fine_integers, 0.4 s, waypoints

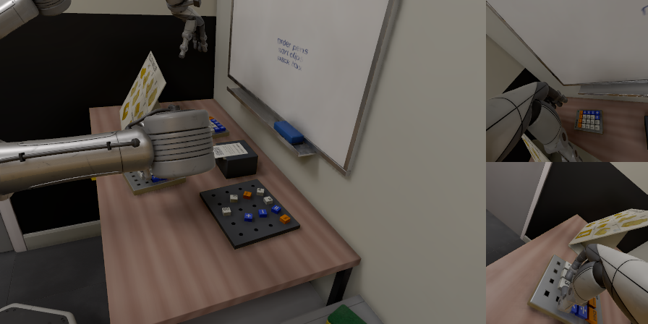R 543 24 798, 1 3 -100, 17 98 3, 6, tips 17 35 122, 18 66 124, 7 48 71, -10 45 64. L 799 162 1113, 0 0 -100, -87 -50 0, 104, tips 9 10 133, 25 -112 135, 6 -113 135, -11 -113 131. Base. Camera 214 -817 1379, 56 65 -51, 79 -61 8
54271,2388,79778,2717,31254,510,566,1714,3493,12177,1833,6571,12398,694,4788,7136,-1047,4476,6376,79917,16192,111342,-27154,15781,20,10370,877,991,13309,2491,-11246,13485,647,-11255,13531,-1138,-11329,13127,0,0,0

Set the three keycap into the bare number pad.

54310,2430,79718,2724,31253,506,614,1714,3396,12181,1848,6672,12400,693,4789,7128,-1045,4426,6424,79918,16187,111334,-27162,15786,11,10370,877,991,13309,2491,-11247,13485,647,-11254,13532,-1139,-11330,13127,2,-13,-3
